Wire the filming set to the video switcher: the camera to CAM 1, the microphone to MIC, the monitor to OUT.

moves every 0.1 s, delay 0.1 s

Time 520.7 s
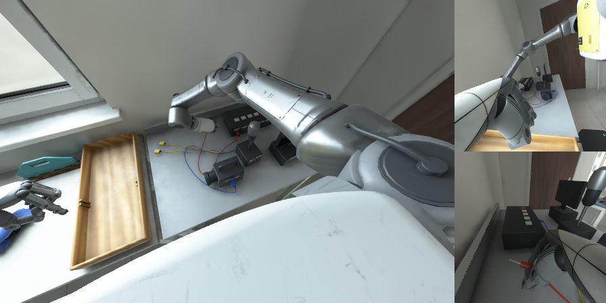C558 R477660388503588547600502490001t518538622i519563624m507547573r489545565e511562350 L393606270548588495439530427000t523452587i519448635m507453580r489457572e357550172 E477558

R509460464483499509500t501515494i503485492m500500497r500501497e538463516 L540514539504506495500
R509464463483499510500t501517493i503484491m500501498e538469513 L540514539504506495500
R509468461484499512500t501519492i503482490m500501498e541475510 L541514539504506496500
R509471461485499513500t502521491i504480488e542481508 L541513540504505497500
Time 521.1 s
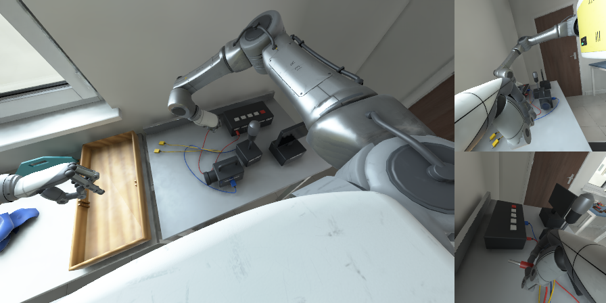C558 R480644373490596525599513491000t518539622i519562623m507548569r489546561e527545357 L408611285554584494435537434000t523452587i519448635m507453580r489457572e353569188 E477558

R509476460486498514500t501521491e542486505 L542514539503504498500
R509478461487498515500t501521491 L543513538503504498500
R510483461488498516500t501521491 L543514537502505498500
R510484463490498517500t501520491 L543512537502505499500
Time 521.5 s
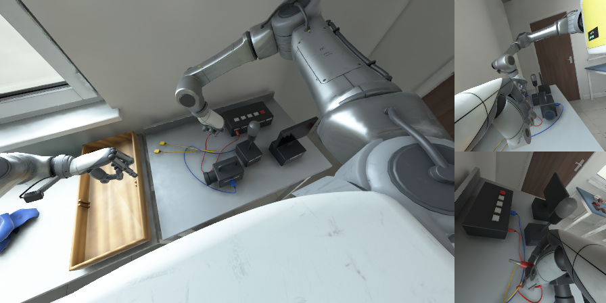C558 R482634357471595507595530489000t518539622i519562623m507549568r489546561e544537359 L424617301557582492431542441000t523452587i519448635m507453580r489457572e354586208 E477558

R512488465491497517500t501520491 L545514535502504500500e518524552
R514490467492496518500t501520491 L546514534502504500500
R517492470494496518500t501520491 L547514532502504500500
R521495472495496519500t501520491 L548515531501504501500
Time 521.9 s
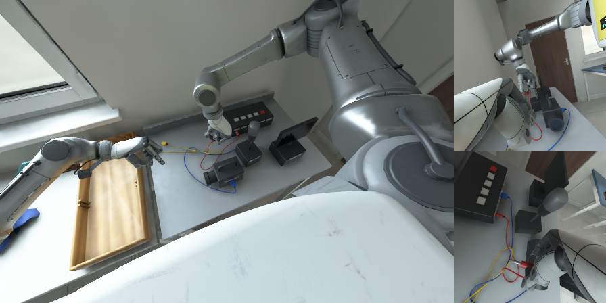C558 R485629342449586495586550488000t518539621i519562623m507549568r489546561e563537358 L442624316558581489428544447000t523452587i519448635m507453580r489457572e361597229 E477558

R525497475496496519500t501520491 L548515530501503501500
R530499477498496519500t501520491 L549515530501503501500
R537502479501496519500t501520491 L549515528502503501500
R543505481503496519500t501520491 L549515526502503501500
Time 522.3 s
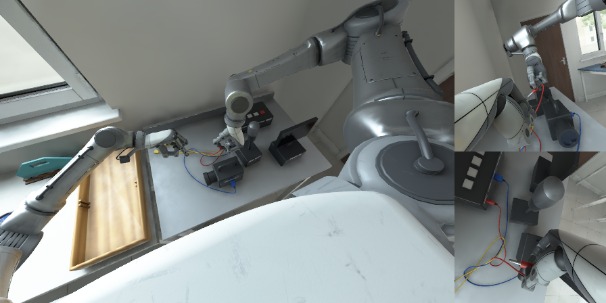C558 R494627332429570488571570490000t518539621i519562623m507549568r489546561e586540352 L461631329556581486424544452000t523452587i519448635m507453580r489457572e372605248 E477558

R549509483505497517500t501520491 L550515525501502502500
R552512486508498514500t501520491 L551515524501502502500e536506539
R552518489510498510500t501520492 L550516524502501502500
R550524491512499506500t501520492 L549516523502501502500
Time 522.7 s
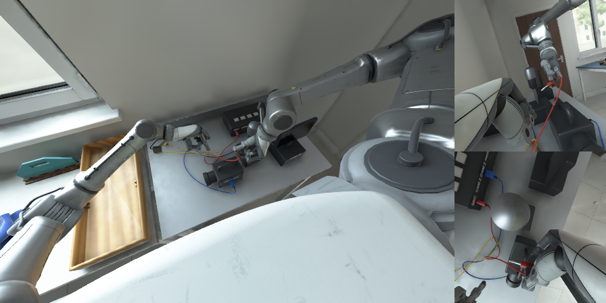C558 R512630326415552489552585498000t518539621i519562623m507549568r489546561e614540335 L480637340554583484421543456000t523452587i519448635m507453580r489457572e386609265 E477558

R545530493513500503500t501520491 L549516523502501502500
R539535495514501499500t501520491 L550515522502501502500
R531540498514502496500t501520491 L548514521502500503500
R523541501513503494500t501520491e502530500 L544513518502500503500
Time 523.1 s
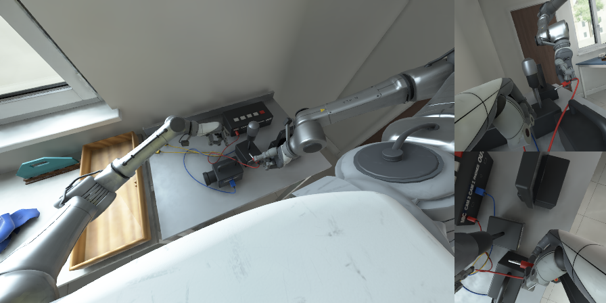C558 R531642324412548497547587515000t518539621i519562623m507549568r489546561e626540322 L500644350552584484419542458000t523452587i519448635m507453580r489457572e403611278 E477558

R515536502511503494500t501520491 L536511515
R508529502509503494500t500520491 L528509511502499502500
R503522502507503495500t500520491e500529498 L516510505
R500517501505503496500t500520491e500526497 L506511500
